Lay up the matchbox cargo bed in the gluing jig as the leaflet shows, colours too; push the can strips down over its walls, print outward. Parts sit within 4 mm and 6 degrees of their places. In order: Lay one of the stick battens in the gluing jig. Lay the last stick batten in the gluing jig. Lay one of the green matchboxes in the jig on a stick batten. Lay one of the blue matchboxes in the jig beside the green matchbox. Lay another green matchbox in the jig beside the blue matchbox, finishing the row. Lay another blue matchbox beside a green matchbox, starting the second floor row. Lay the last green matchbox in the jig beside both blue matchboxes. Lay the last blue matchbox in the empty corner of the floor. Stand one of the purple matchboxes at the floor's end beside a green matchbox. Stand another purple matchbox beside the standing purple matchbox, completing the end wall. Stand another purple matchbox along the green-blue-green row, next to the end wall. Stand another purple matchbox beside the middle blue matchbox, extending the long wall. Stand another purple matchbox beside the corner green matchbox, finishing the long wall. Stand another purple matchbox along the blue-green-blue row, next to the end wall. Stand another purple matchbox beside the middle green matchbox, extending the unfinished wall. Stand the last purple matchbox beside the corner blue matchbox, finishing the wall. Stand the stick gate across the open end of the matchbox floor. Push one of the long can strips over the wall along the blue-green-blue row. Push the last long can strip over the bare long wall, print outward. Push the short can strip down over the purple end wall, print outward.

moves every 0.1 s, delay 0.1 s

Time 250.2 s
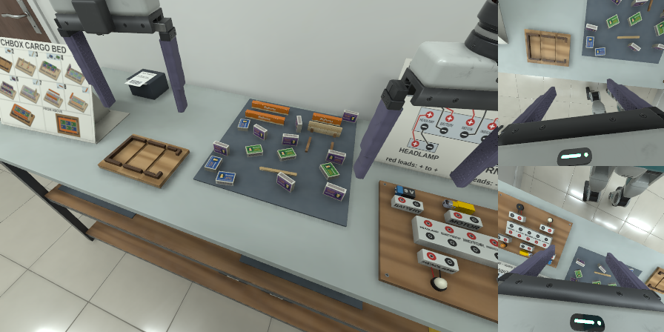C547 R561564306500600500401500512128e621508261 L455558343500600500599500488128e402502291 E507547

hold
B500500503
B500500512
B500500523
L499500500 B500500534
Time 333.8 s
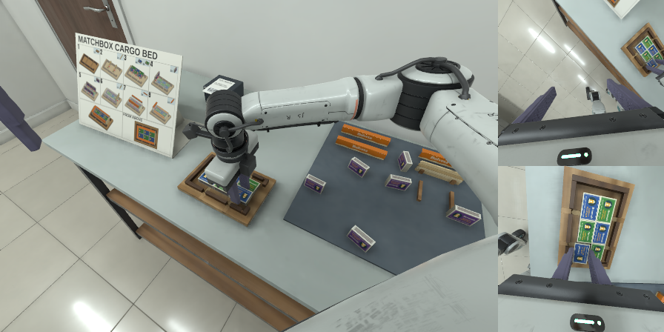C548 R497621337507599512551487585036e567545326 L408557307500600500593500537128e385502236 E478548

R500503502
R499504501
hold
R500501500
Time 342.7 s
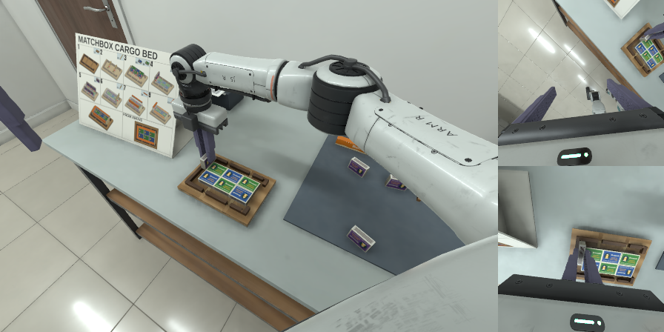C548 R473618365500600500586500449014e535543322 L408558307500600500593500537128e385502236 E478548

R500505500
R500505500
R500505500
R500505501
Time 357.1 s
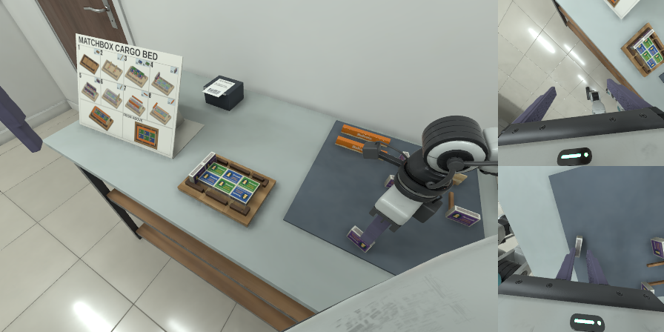C548 R570619307499600500578501562027e634534272 L408558307500600500593500537128e385502236 E478548

hold
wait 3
R497501500
R494502501
R493502501500501500500
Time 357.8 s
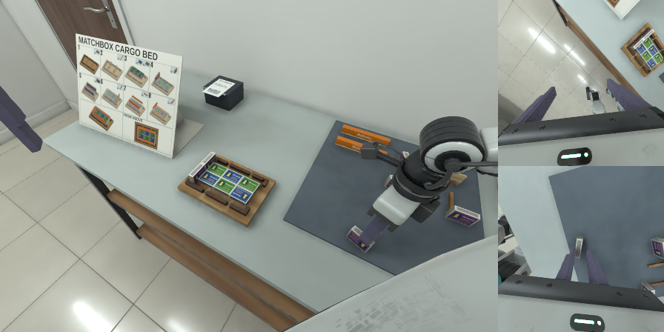C548 R569619307500600500578500562027e634534273 L408558307500600500593500537128e385502236 E478548

R493502501
R495505500
R498509500
R500511500
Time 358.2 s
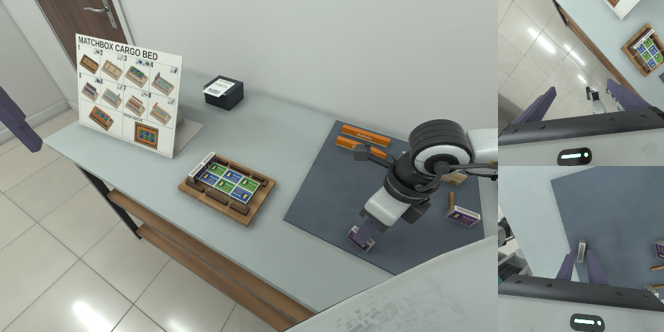C548 R567621307500600500579500561027e633535276 L408558307500600500593500537128e385502236 E478548

R500510500
R500506500
hold
hold
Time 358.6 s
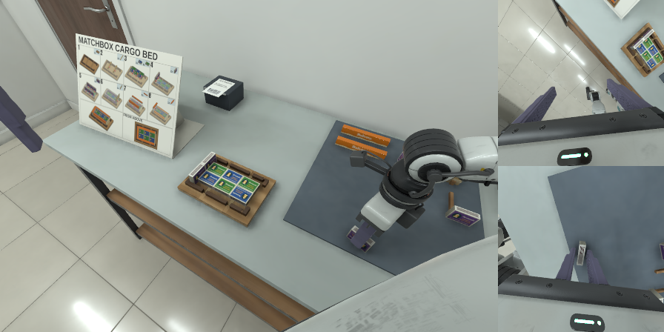C548 R567625307500600500579500561027e632536278 L408558307500600500593500537128e385502236 E478548

R500500500500500500485
hold
hold
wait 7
R500492500
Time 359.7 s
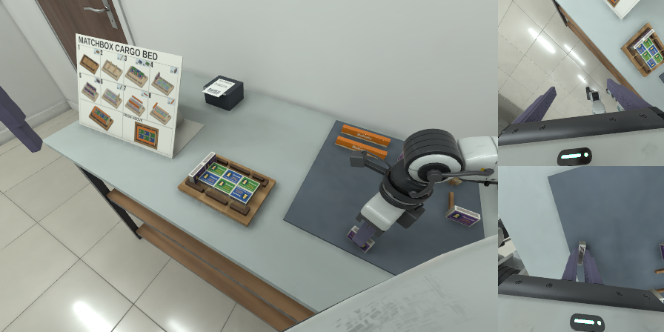C548 R567625307500600500579500561014e632536278 L408558307500600500593500537128e385502236 E478548

R500482501
R499471501
R496465502
R485470510500498500500
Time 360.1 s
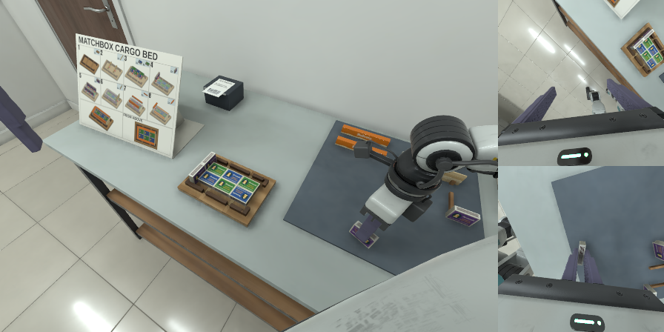C548 R566619308500600500579500561014e633535276 L408558307500600500593500537128e385502236 E478548

R472480519500496499500
R463490526500495499500
R459497528500495500500e468502551 Le500500500
R458500528500495500500
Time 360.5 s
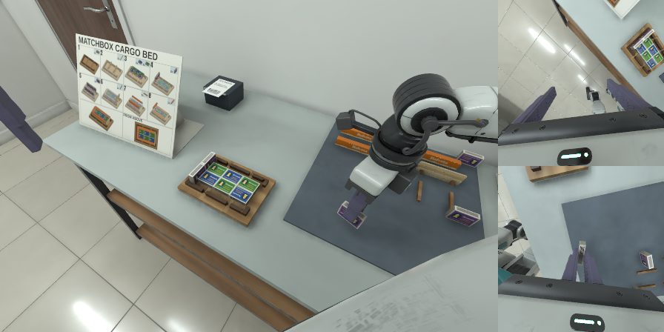C548 R556608315500600500576500565014e626537290 L408558307500600500593500537128e385502236 E478548

R459500529500495500500
R458501529500495501500
R458500529501494501500
R458500529501494500500
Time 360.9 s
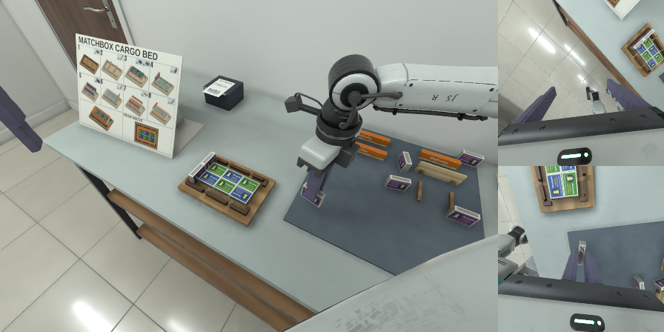C548 R537608328500600499570500571014e609537309 L408558307500600500593500537128e385502236 E478548

R458500529501494500500
R458500529501495501500e460500520
R459500529501495501500e459497517
R459500529501494501500
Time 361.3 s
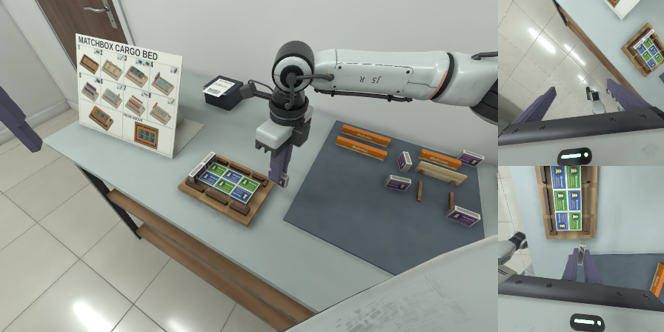C548 R518608341501600499564500577014e590538321 L408558307500600500593500537128e385502236 E478548

R458500530501494501500
R458500530501495501500
R459501529501495501500
R462501528501495500500
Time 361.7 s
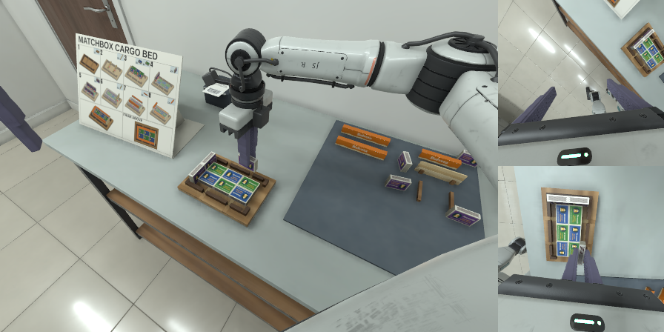C548 R500607354500600499557500582014e569538326 L408558307500600500593500537128e385502236 E478548

R466501525501495500500
R477506518
R488510510501499501500
R496508505
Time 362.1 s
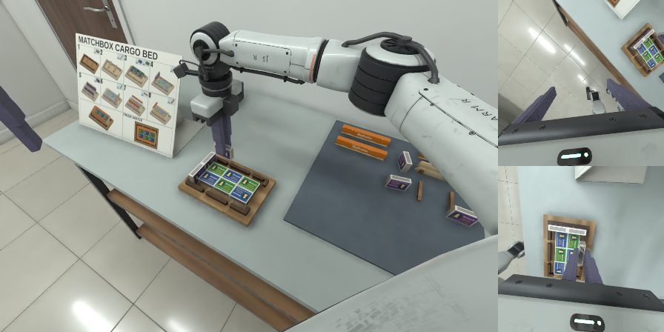C548 R485608364501600499552501586014e549538326 L408558307500600500593500537128e386502236 E478548

hold
hold
R501500500501500500500
hold
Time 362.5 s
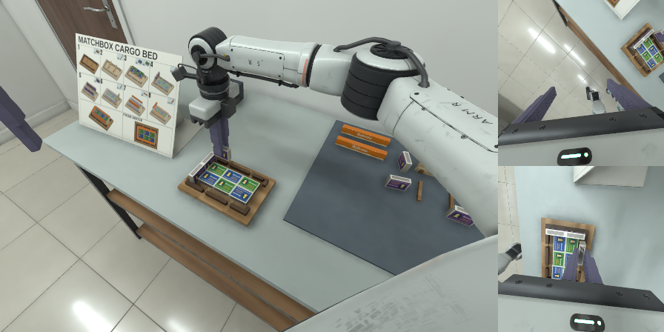C548 R484610365500600500551500586014e548539326 L408558307500600500593500537128e385502236 E478548

hold
hold
R500504500
R501509500500499500500
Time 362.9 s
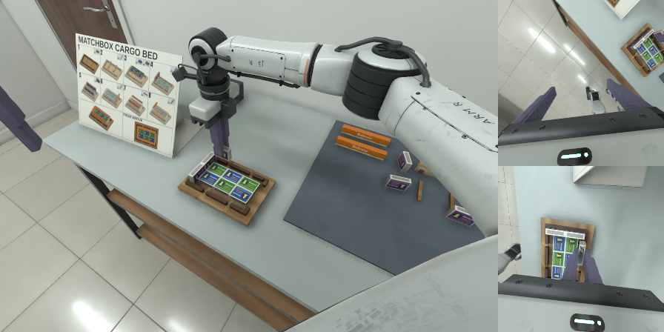C548 R484611365500600500551500586014e548539326 L408558307500600500593500537128e385502236 E478548

R501512500
R500512501
R499510501
R499508500
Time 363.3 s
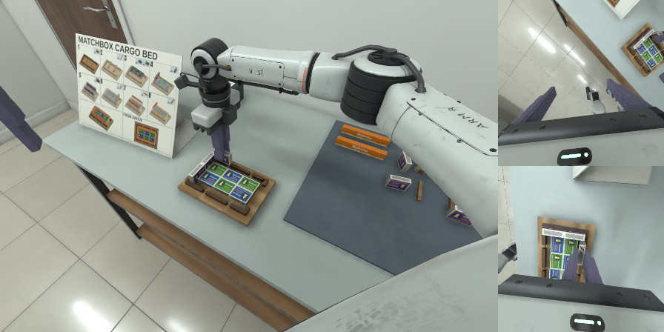C548 R484616365500600500551500586014e548542326 L408558307500600500593500537128e385502236 E478548

R499506500
R499504500
R499501499
R498500497
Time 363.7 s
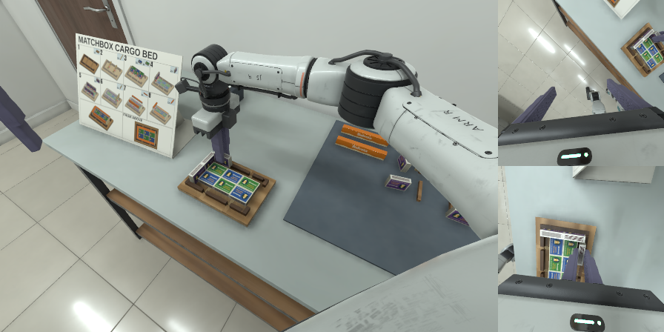C548 R484618365500600500551500586014e547543325 L408558307500600500593500537128e385502236 E478548

R499500498
R500502500
R500504500
R500505500
